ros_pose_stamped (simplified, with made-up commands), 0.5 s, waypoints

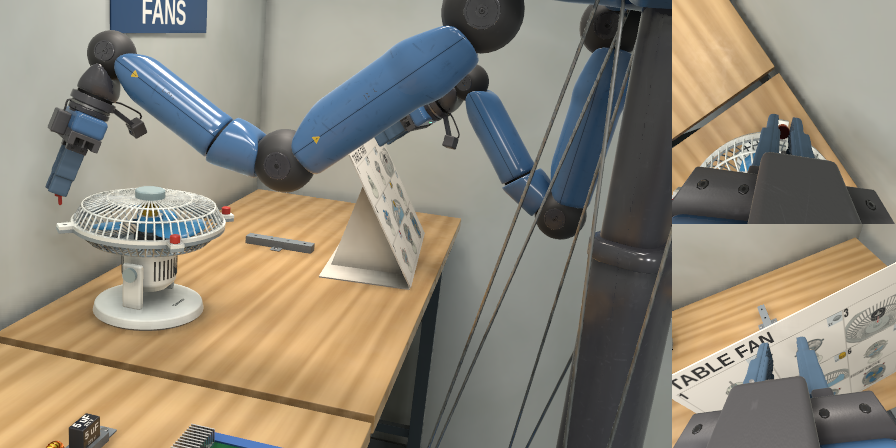R 497 -109 1130, 76 19 -62, 24 -97 0, 30. L 578 596 1082, 10 37 -92, 96 -29 -1, 14. Base. Camera -512 1130 1376, 65 -71 -27, -72 -69 8
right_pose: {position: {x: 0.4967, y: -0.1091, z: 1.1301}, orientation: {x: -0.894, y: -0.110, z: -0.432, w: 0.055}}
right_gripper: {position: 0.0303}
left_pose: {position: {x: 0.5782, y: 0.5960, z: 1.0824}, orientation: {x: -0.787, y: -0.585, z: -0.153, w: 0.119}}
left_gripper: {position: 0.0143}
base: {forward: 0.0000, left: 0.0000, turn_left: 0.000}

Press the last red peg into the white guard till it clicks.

right_pose: {position: {x: 0.4966, y: -0.1100, z: 1.1301}, orientation: {x: -0.894, y: -0.110, z: -0.432, w: 0.055}}
left_pose: {position: {x: 0.5782, y: 0.5970, z: 1.0670}, orientation: {x: -0.783, y: -0.589, z: -0.158, w: 0.122}}
left_gripper: {position: 0.0003}
base: {forward: 0.0001, left: -0.0001, turn_left: 0.000}
